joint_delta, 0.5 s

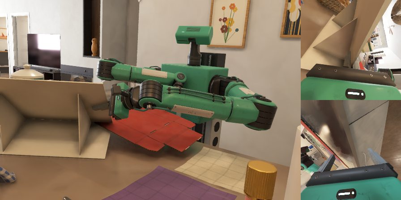R joints 99 0 -89 141 -127 99 39, 327 96 988, 61 37 -70, -74 -3 -67, 108. L joints 87 42 -79 82 134 -39 5, 753 105 1085, 35 -89 -31, -43 -44 78, 3. Torso joints 549. Base. Camera 1220 814 1286, -70 -68 -20, -70 71 6

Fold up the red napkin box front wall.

R500500500500500500500499 L500500501499502498502497 B500500500
